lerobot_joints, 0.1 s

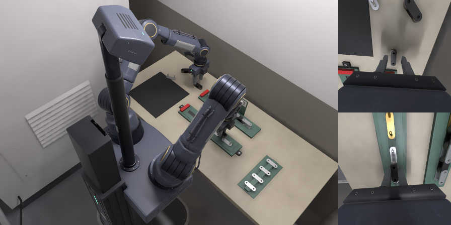R joints -22 32 -15 116 -20 37 115, 400 -156 52, 0 0 -100, 100 1 0, 17. L joints 5 52 17 77 -39 61 -62, 571 168 46, 0 0 -100, 100 1 0, 38. Torso joints 534. Base. Camera -344 -578 1225, 43 45 -78, 74 -67 1
{"right_j1.pos": -21.9, "right_j2.pos": 32.2, "right_j3.pos": -15.0, "right_j4.pos": 116.3, "right_j5.pos": -19.9, "right_j6.pos": 37.1, "right_j7.pos": 114.7, "right_grip.pos": 16, "left_j1.pos": 4.9, "left_j2.pos": 52.0, "left_j3.pos": 16.8, "left_j4.pos": 76.5, "left_j5.pos": -38.7, "left_j6.pos": 61.3, "left_j7.pos": -61.9, "left_grip.pos": 35, "t1.pos": 533.6, "forward.pos": 0.0, "left.pos": 0.0, "turn_left.pos": 0.0}

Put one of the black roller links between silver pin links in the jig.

{"right_j1.pos": -21.5, "right_j2.pos": 33.2, "right_j3.pos": -15.2, "right_j4.pos": 116.4, "right_j5.pos": -20.0, "right_j6.pos": 35.9, "right_j7.pos": 114.6, "right_grip.pos": 0, "left_j1.pos": 4.4, "left_j2.pos": 53.2, "left_j3.pos": 16.2, "left_j4.pos": 76.7, "left_j5.pos": -38.9, "left_j6.pos": 60.0, "left_j7.pos": -59.8, "left_grip.pos": 35, "t1.pos": 533.6, "forward.pos": -0.1, "left.pos": 0.0, "turn_left.pos": 0.0}
